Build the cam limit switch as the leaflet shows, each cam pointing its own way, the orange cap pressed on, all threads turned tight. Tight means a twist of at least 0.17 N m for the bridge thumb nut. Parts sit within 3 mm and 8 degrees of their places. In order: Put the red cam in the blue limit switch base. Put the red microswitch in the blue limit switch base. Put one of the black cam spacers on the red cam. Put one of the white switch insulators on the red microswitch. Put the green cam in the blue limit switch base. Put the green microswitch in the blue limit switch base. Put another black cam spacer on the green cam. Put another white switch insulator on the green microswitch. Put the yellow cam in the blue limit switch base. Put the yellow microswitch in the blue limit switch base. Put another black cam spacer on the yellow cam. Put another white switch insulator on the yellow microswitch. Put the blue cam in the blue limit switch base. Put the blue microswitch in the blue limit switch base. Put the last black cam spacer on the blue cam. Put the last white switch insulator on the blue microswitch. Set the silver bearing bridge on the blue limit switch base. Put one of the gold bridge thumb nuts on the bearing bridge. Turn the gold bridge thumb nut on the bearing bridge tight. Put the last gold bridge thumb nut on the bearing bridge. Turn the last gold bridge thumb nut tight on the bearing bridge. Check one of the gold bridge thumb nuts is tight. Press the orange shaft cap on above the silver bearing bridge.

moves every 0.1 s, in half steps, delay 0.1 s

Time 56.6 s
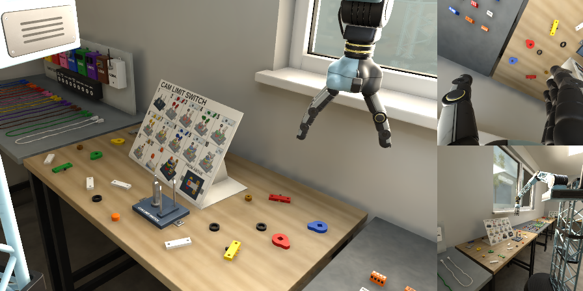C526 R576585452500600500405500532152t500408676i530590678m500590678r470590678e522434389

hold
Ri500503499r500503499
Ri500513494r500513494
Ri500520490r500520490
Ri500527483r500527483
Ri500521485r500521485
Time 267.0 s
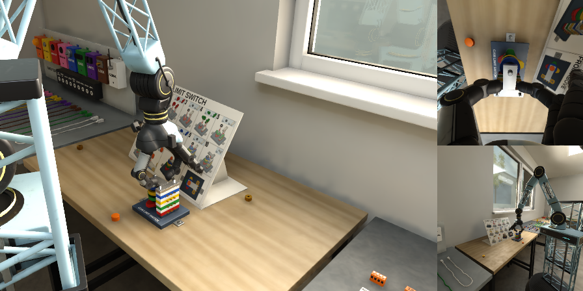C526 R467633472505600498568498573028t500473658i530622659m500524661r470614666e431461430

R502462498500502500500t500502500m500498499r500511491
R506444496500506500500t500504499i500498502m500495498r500508493
R525428489502520502500t500501500i500501499m500499500r500507493
R549422476504540504500t500502499i500499501m500497499r500503498
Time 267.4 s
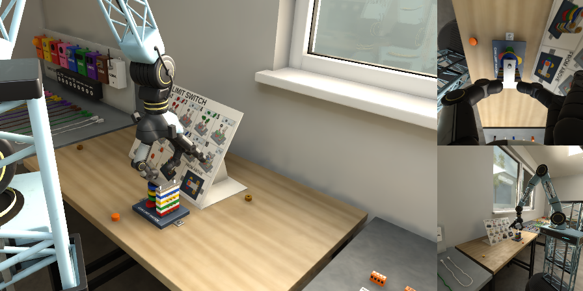C526 R469623471505600499572497569023t500475658i530624658m500521659r470622660e426457422

R578428468506560504500t500500501i500501499m500501501r500503497
R598442465506574504500i500503498
R614462471508580504500
R625484480510578504500m500501500
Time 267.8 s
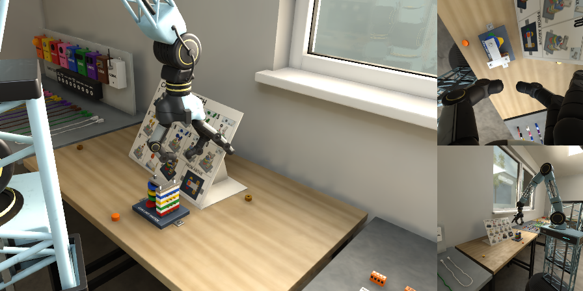C526 R487611465502600502596498528023t500475658i530624658m500522660r470624657e426455415

R631504488512574503500i500501499
R628516494512568501500e571528521
R626522496512566497500t500500499e573532522
R626526498512564495500
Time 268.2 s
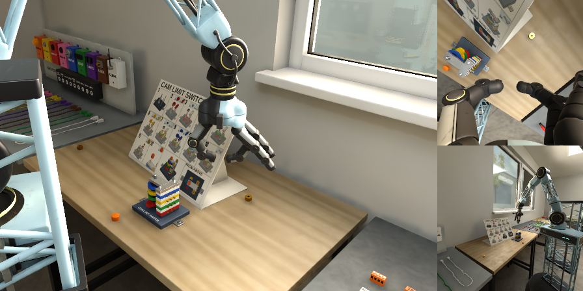C526 R513613464502600509598500479024t500475658i530625656m500522660r470625657e440461420

R620536510512552495500
R605552527512528493500
R574572548512492493500
R537586568512454495500
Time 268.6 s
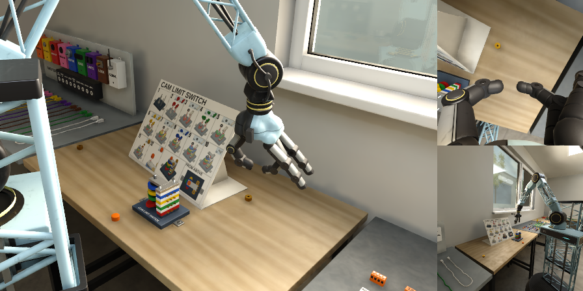C526 R534623469507598516591500459024t500475658i530625656m500522660r470625657e456470426

R502590578510428496500
R484584579508418496500
R475572571506422498500
R475558559506434498500
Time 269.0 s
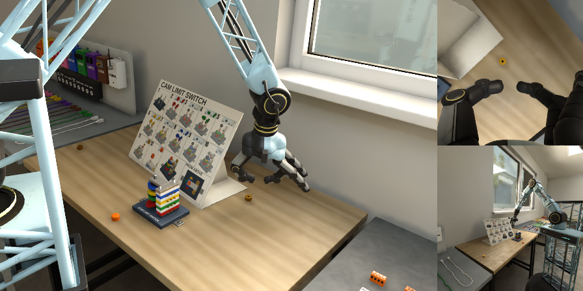C526 R533639484498597522600500508024t500475658i530625657m500522660r470625657e473482427

R480542545504450500500
R484528531504464500500
R489516517502480500500
hold
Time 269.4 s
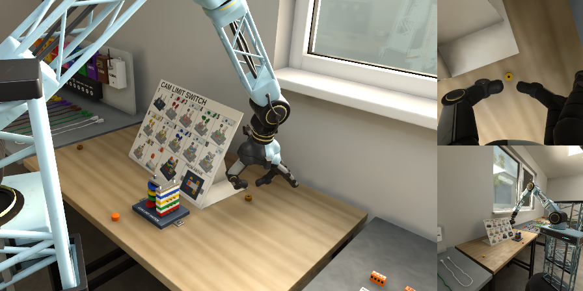C526 R530646490492597523594500534024t500475658i530625657m500522660r470625657e480489428

hold
hold
hold
R498500500500498500500
hold
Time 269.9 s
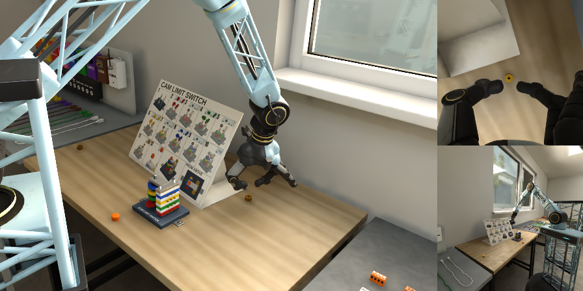C526 R529646491492597523594500534024t500475658i530625657m500522660r470625657e480489428

hold
hold
R500508502e508506496
R498518502
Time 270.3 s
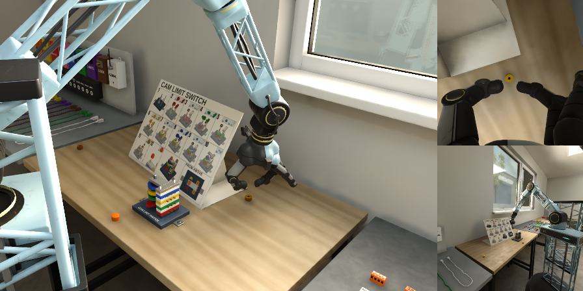C526 R529647491492597523594500535024t500475658i530625657m500522660r470625657e480489428

R496528502
R496532502
R498530502
R500524500
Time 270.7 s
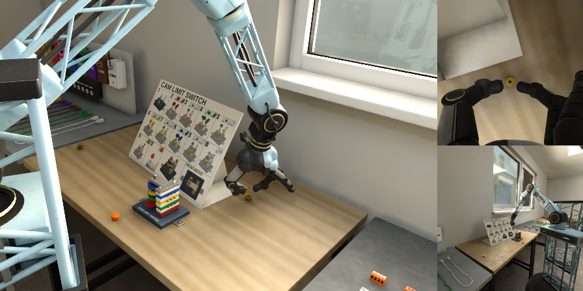C526 R529653491491597523594500535024t500475658i530625657m500522660r470625657e483493429

R500518498
R500514498t500502500m500498500
R500510500t500505500m500495500
hold
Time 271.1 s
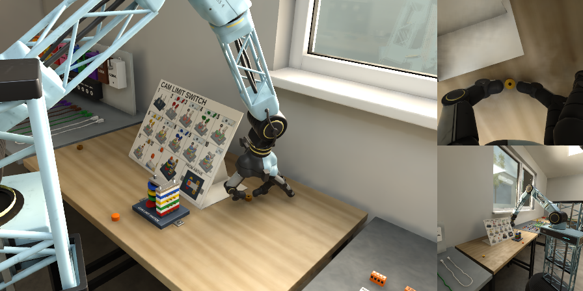C526 R529656491491597523594500535020t500477658i530625657m500520660r470625657e485495429

Rt500504500m500495500
Rt500503500m500495500
Rt500499500m500499500
Rt500501499i500497503m500496498r500498502
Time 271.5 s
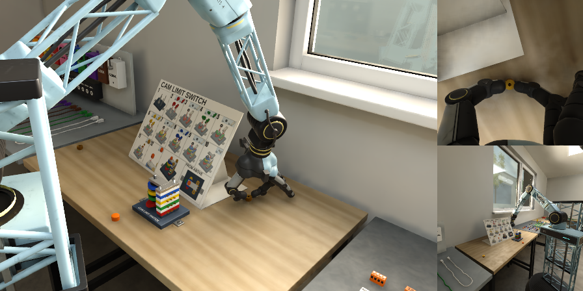C526 R529656491491597523594500535014t500479658i530625657m500517661r470625657e485494429

Rt500503497i500493506m500493495r500495504
Rt500505497i500493506m500491495r500493506
Ri500492506m500492496r500492506
Rt500507497i500492506m500491496r500492506
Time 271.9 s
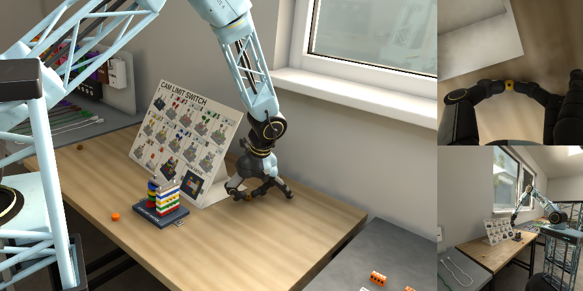C526 R529656491491597523594500535014t500479658i530618663m500516659r470618662e485495429

Ri500492506r500492506
R500494500i500492505r500492505
R498482500i500492505r500492505
R504466494i500492505r500492505
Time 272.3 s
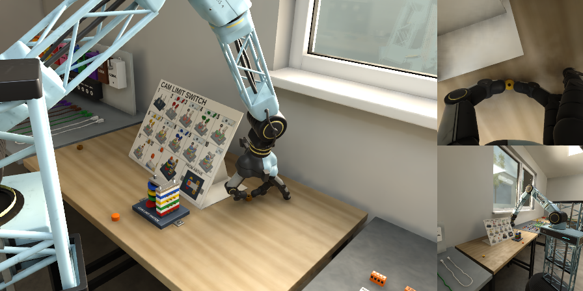C526 R529655491492597523594500535014t500479658i530608669m500516660r470611667e484494429

R515450483500496500500i500492505r500492505
R532440460500488500500i500493504r500492504
R549438436500478500500i500496502r500492504
R540438418500464500500t500506497m500492496r500493504
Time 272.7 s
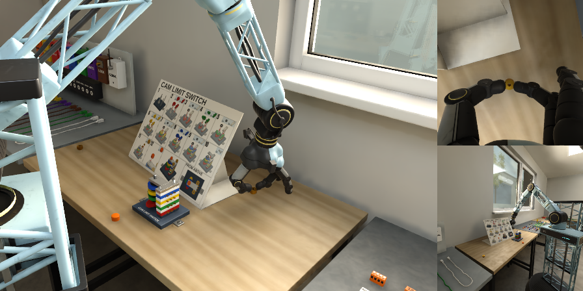C526 R534644484490597522591499542014t500479658i530599675m500516660r470600673e482488422

R505440406500446502500i500498500m500491496
R460442410500434502500i500498501r500496502e469456444
R426450416500428500500i500497501r500498501e447448475
R405460429498428500500i500497501e436444493
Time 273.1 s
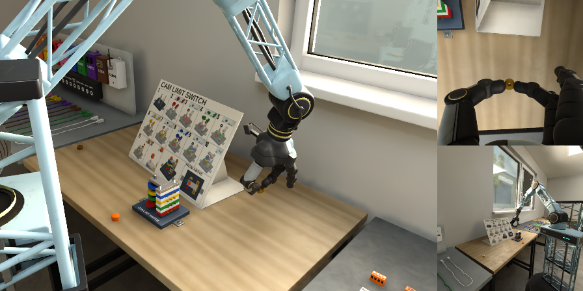C526 R530632466483597517566499575014t500479658i530597676m500516660r470595676e476480411

R395466437498428502500e432446499
R391468439498430502500e432450493
R389470442498430502500e428452492
R386470446498428502500e422452496
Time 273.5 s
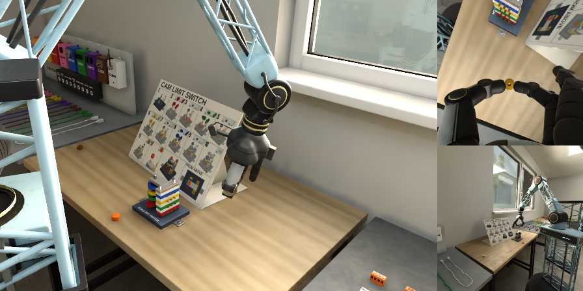C526 R509626453477597506523499597014t500479658i530594676m500516660r470595676e462469408

R386472450498424502500
R390478465498418502500
R399484487498410502500
R411494516498402502500
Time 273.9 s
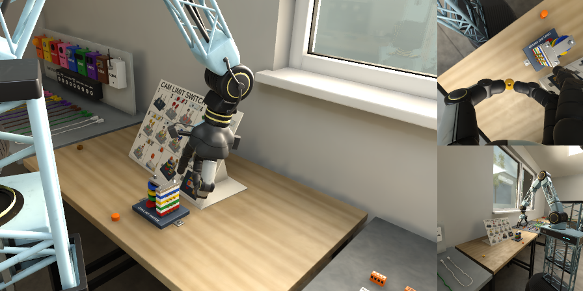C526 R488621445478597493467499594014t500479658i530594676m500516660r470595676e448461407

R424502540498400500500
R433508553498400500500
R441512561498402500500
R449512562498408502500
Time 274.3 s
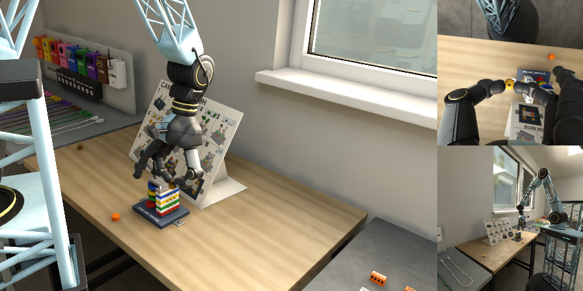C526 R474622454488597479414500551014t500479658i530594676m500516660r470595676e443460414

R455512556500420502500e499506530
R466512542502438500500e501506522
R477516527502460500500e505506516
R489514513500480500500
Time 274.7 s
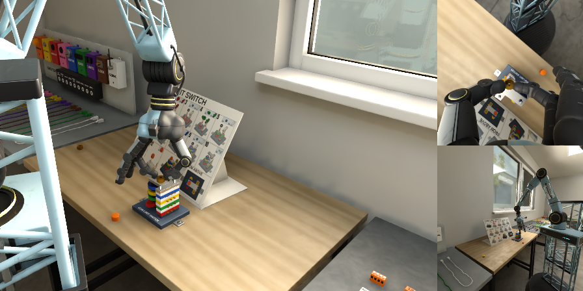C526 R467625462498597476400500508014t500479658i530594676m500516660r470595676e443462419

hold
R500500502502500500500
hold
hold
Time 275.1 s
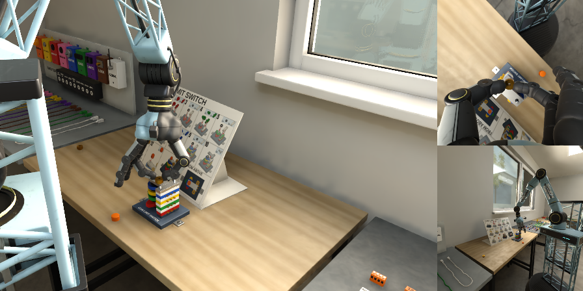C526 R466626463499597476400500505014t500479658i530594676m500516660r470595676e443462420

R500500500500500500500
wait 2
R502504500t500508495m500488495
R504506500500500498500t500509495m500488494
R502508500t500510495m500487494
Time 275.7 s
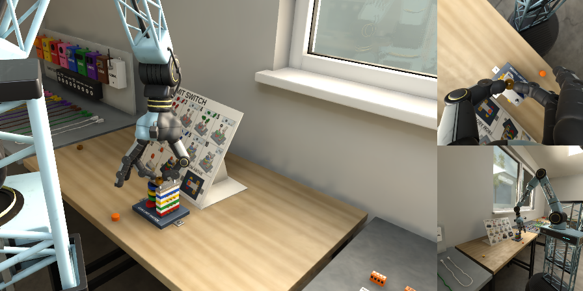C526 R467627463499597476400500505013t500479658i530594676m500516660r470595676e444462420

R500508500m500486493
R500508498
R502510498
R500510500
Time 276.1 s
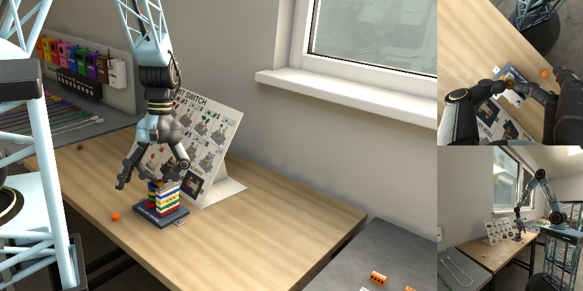C526 R467628463500597476400501505013t500480658i530594676m500517661r470595676e445463421

R500508500
hold
R500502500500508500500
R502504500500548500500
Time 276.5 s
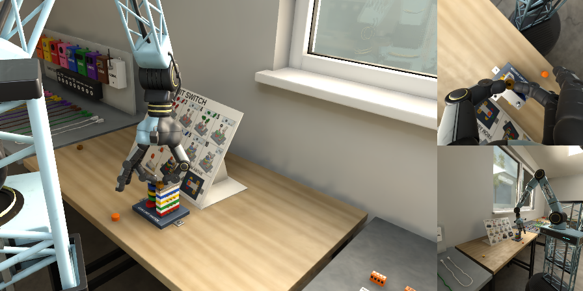C526 R467629463499597476400501506013t500480658i530594676m500517661r470595676e445464422

R502504498500592500500
R502504498500620500500
R502504498500626500500
R502504496500628500500
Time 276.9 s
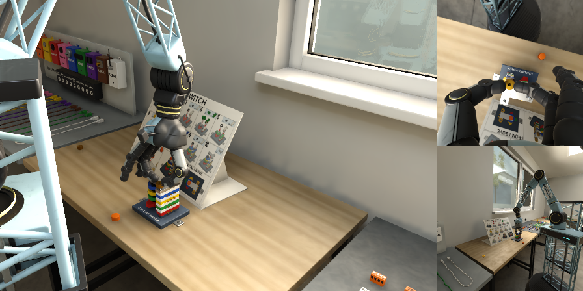C526 R467629463486597481422501562013t500480658i530594676m500517661r470595676e447464422

R502504496500628502500e505496478
R502504496500628502500
R500504494500620500500
R500504496500578500500
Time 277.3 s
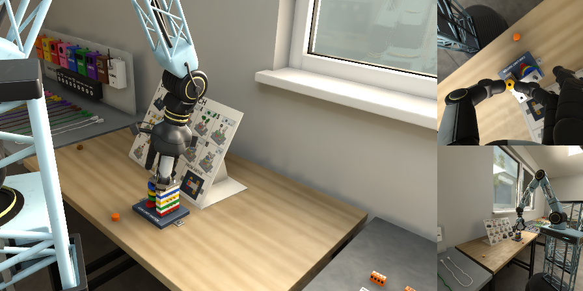C526 R467629464476597501507501600013t500480658i530594676m500517661r470595676e446462417

R500504496500534500500
hold
hold
R500502498t500507496m500489495
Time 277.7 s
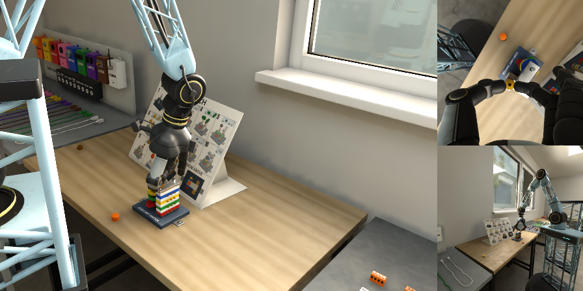C526 R467629464477597505522501598013t500480658i530594676m500517661r470595676e445462416

R500502498500492500500t500502499m500496499
R502502500500456498500t500499500m500500501
R502504502500418494500m500501500
R500504504500394492500t500498500
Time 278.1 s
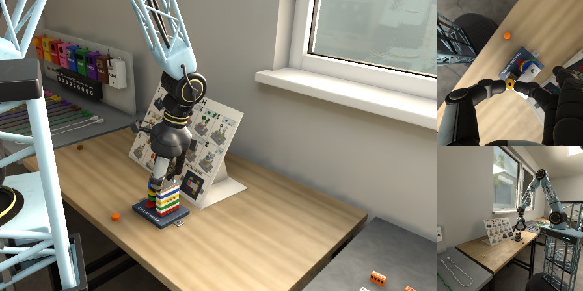C526 R468629464478597499495500600014t500480658i530594676m500517661r470595676e445463418

R496502504500388490500t500498500m500502500
R494500502502388490500t500496500m500504500e496500506
R494500500504390492500m500504500
R496500498506390494500t500498500i500504498r500504498
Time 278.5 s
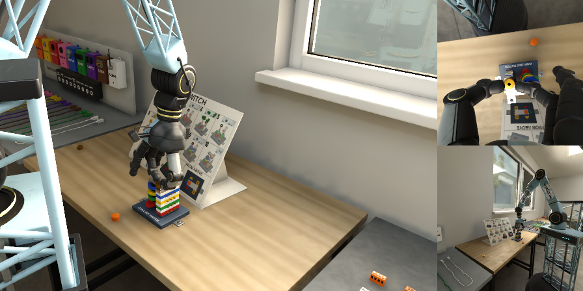C526 R467630464490599488426501568021t500477658i530594676m500521661r470595676e445462419

R496500498508390496500i500515492r500516492
R496498500508390496500i500517491r500517491
R496498496508392498500i500516490m500499499r500516490
R498498496510394500500t500501500i500514490r500513491
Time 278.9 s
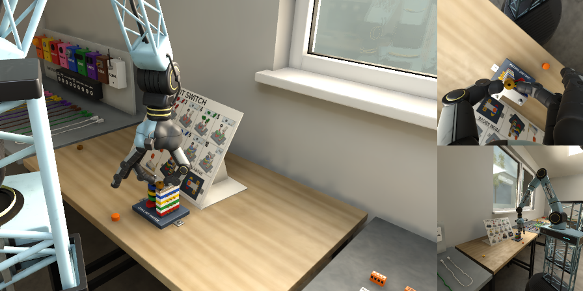C526 R467630463501599490400501497023t500476658i530611667m500522660r470612667e443461416

R498500496510396502500i500512491r500512491
R502500496508398504500r500508493
R500500496506402504500i500506496r500505496
R502500498506404506500t500503500m500496500e536508456
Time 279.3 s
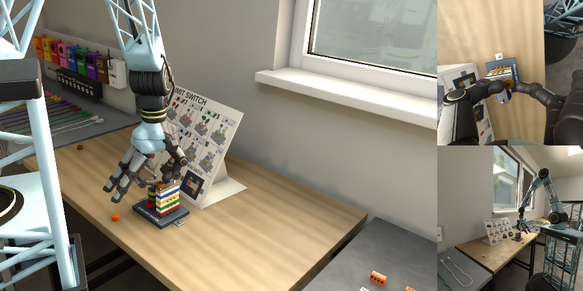C526 R467630463503600497426500432021t500477658i530623658m500521660r470621660e446461409

R502500498504406506500t500505500m500495500
R504500498504420506500t500499500m500495500
R500502498502454504500t500499499m500495500
Rt500500499m500499500
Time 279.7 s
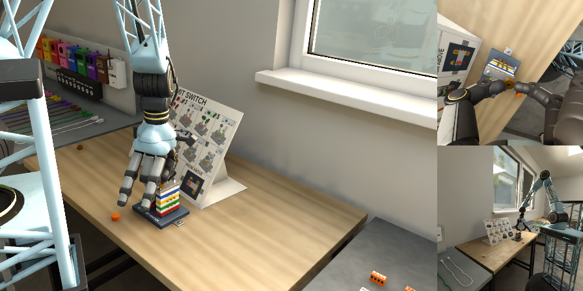C526 R467629463500600500471500404015t500477658i530624658m500516660r470625657e453463401

R498500500500498500500t500504499i500499500m500497498r500498502
Rt500504499i500497502r500496504
Rt500504499i500497502m500496498
R500500500500504500500t500505498i500499500r500496503
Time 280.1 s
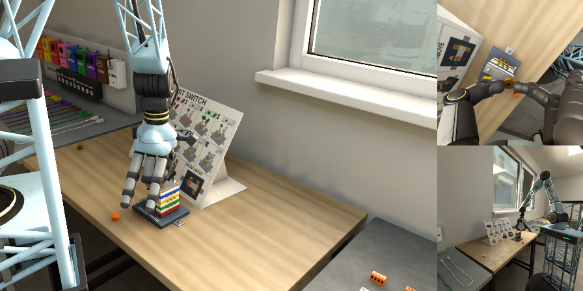C526 R467629463500600500472500404014t500478658i530617664m500515659r470622660e453463401

R498502500500536500500i500501499m500495498r500496503
R498502500500578500500i500502499m500494497r500495504
R496502500500606500500t500506498i500502499m500493497r500493505
R496502500500614500500t500506497i500501499m500492496r500493505
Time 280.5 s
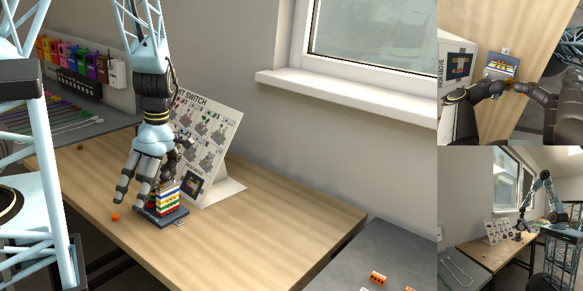C526 R467629463500600500434500425014t500478658i530615665m500515660r470615665e449461405

R496502500500612500500t500507497i500498501r500494504
R498502500500610500500m500491496r500493504
R498502500500610500500t500508496i500500499m500490495r500493504
R498502502500610500500i500502499r500493504
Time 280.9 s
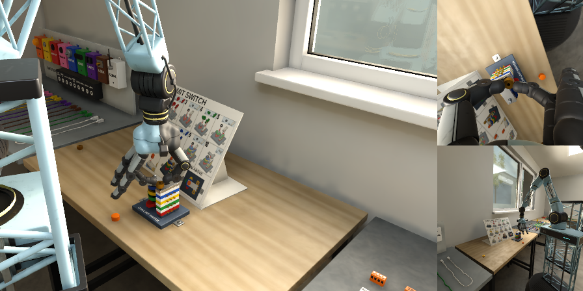C526 R467630463500600500402500482014t500478658i530609670m500515660r470608669e444460410

R498502502500608500500t500509496i500502498m500489494r500493504
R498502502500608500500i500502498m500488494r500493504
R498502502500608500500
R498502502500608500500i500503498r500495502
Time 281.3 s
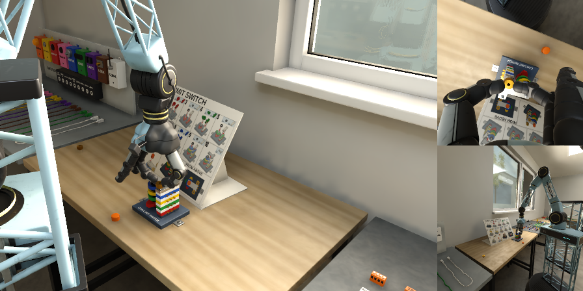C526 R467630464501600500422500562014t500478658i530604673m500515660r470599674e437459416

R498502502500608502500e483500517
R498502500500608502500
R500502500500608500500
R498502500500610500500i500503498r500499501
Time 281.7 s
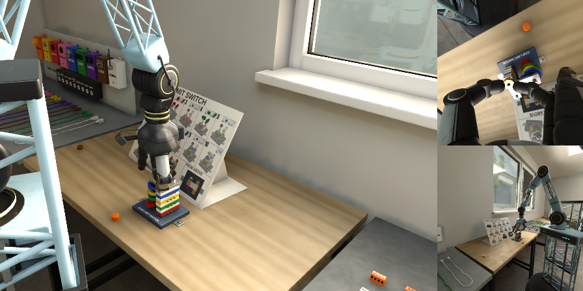C526 R467630464500600500485500599014t500478658i530605672m500515660r470596676e433459420

R498502500500610500500
R500502500500612500500
R500502500500612500500
R500502500500614500500
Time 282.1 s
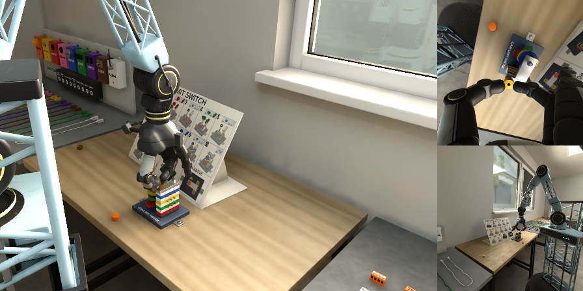C526 R468630464500600500558500582014t500478658i530606672m500515660r470595676e428459424

R500502500500614500500
R500502500498614500500
R500502500498612500500
R498502500500614500500
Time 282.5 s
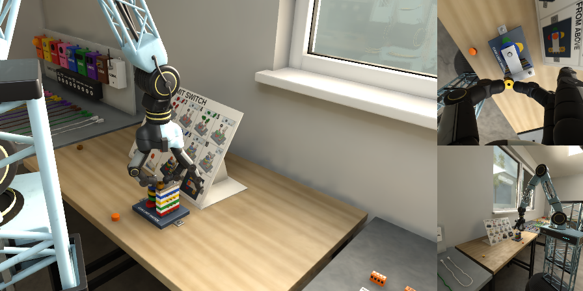C526 R468630464500600500599500517014t500478658i530606672m500515660r470595676e423459429

R498502498500614500500
R498502498500614500500
R498502498498612500500e477504525
R498502498498612500500
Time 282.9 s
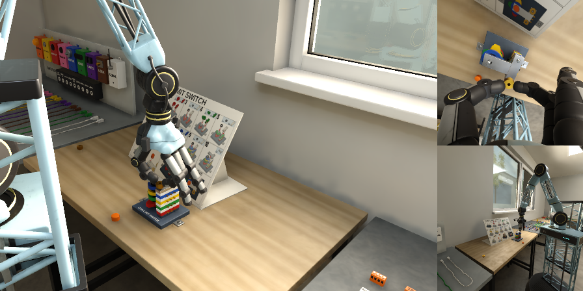C526 R468630463500600500581500442014t500479658i530606672m500516660r470595676e418460434

R498502498500612500500
R498502498500614500500
R498502498500614500500
R496502500498612500500
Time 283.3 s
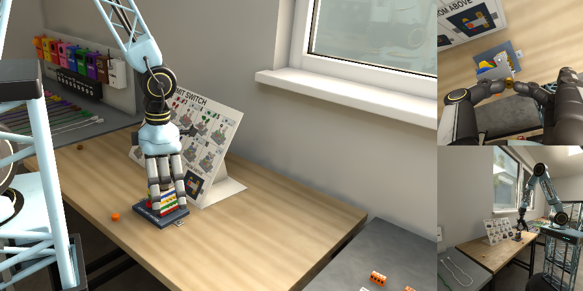C526 R467630463500600501516501401014t500478658i530606672m500516660r470595676e412461439

R496502500498612500500
R496502500498612500500
R496502500500612500500
R496502500500612500500t500506496i500502499m500491495
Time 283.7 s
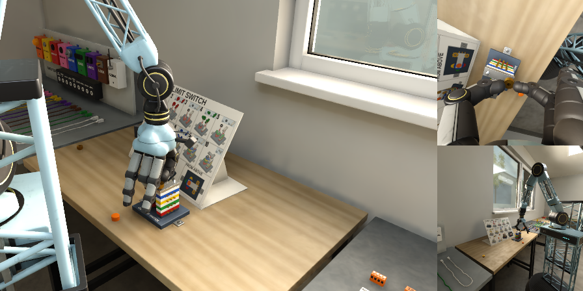C526 R467630463500600500442500419014t500478658i530606672m500515660r470595676e404464447

R496502500500610500500t500502499i500501500m500497499
R496502500498606500500t500499500m500501500e460526546
R496502500500574500500i500499501
R498502500500534500500t500499500m500502500
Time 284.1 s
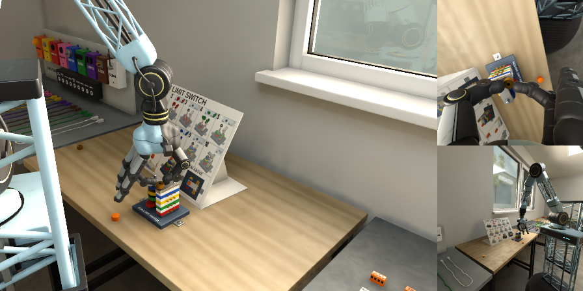C526 R467630463500600500404500470015t500477658i530606672m500515660r470595676e398468454

Rt500499500m500502500
Rt500496500m500504500
hold
R500500500500482500500t500496500
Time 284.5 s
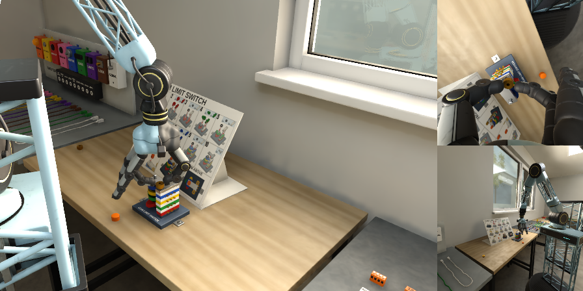C526 R466630463500600500403500477021t500475658i530605672m500519660r470595676e396469455

R502500500500442500500t500501500i500508494m500502500r500512494
R502498500500406500500i500513490r500518490
R504498498500390500500t500503500i500514489r500518489
R502498498500388500500i500512491r500515490
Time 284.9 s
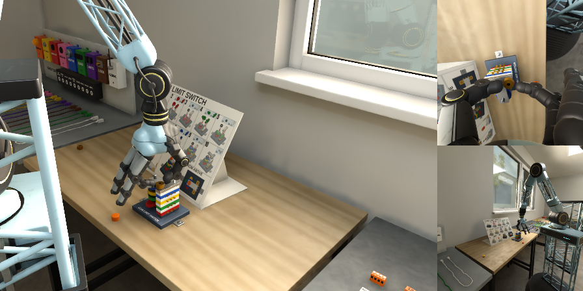C526 R467630463500600500428500430022t500475658i530616664m500521660r470611668e402465449

R502498500500388500500r500513490
R504498500500388500500i500504496
R502500500500388500500i500502498r500505495
R502500500500388500500
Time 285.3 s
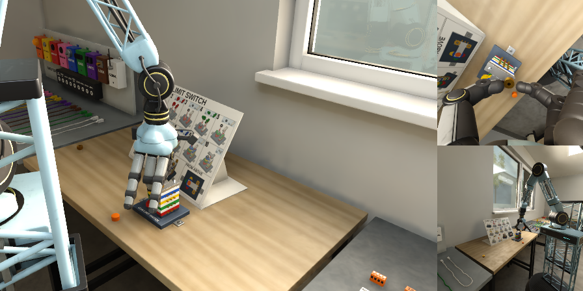C526 R467630463500600500489500401022t500476658i530623658m500521660r470623659e408462444

R502500500500388500500
R502498502500388500500
R502500502500388500500
R500500502500390500500
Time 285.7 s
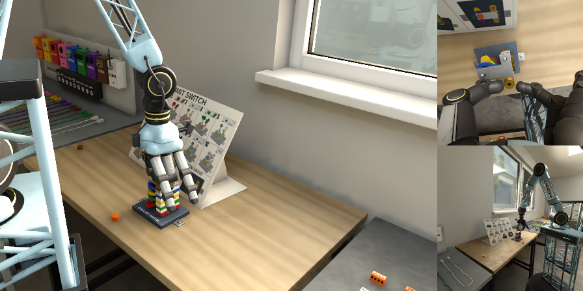C526 R468630463501600500570499429022t500476658i530625657m500521660r470624657e416460436

R500500502500390500500
R500498502502388500500
R500500502500388502500e534496468
R500500500500388502500
